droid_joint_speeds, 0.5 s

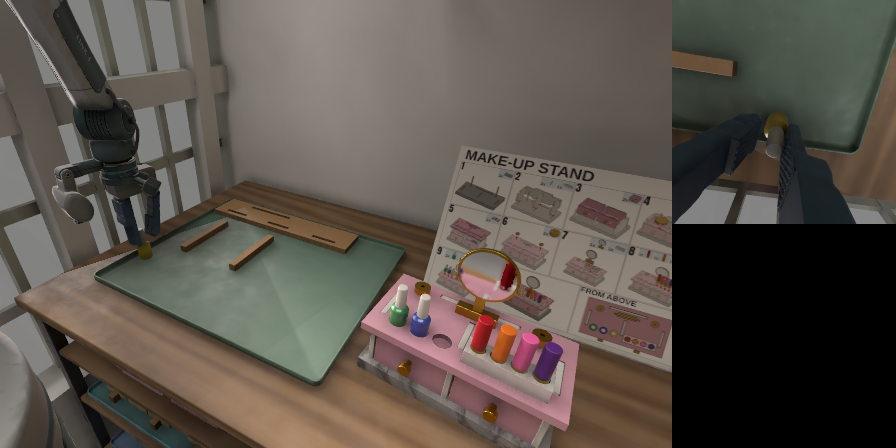R joints -36 50 103 -1 28 -50, 472 318 57, 0 0 -100, -100 6 0, 24. Torso joints 298. Base. Camera 111 -376 483, 75 44 -49, 52 -85 4

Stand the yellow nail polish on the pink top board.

[0.01, 0.00, 0.00, 0.03, -0.01, -0.03, 1.00, 0.000, 0.000, 0.000, 0.000]
